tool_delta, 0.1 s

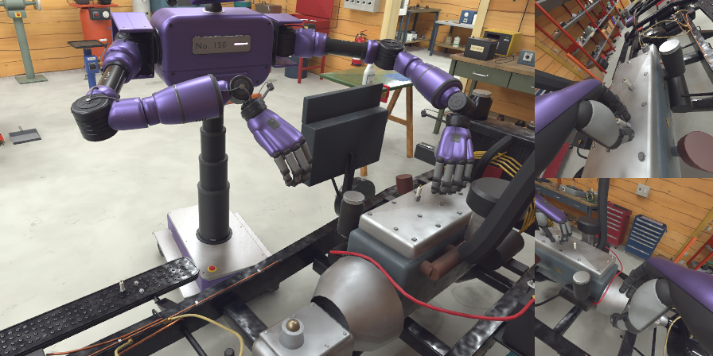R 122 657 1291, 25 95 19, 69 -3 -72, 66, tips 26 36 218, 37 128 220, 7 128 219, -22 129 212, -48 132 191. L 729 781 1448, 1 100 -1, 34 0 94, 27, tips 26 -55 218, 37 -108 220, 7 -109 219, -22 -109 212, -48 -112 191. Camera 1677, 2 47 88, 100 -5 0

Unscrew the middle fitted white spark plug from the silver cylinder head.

R500500500500500500501t500499500i500499500m500500500l500500500 L501500501500501520501t500501500i500500500m500500500l500501500
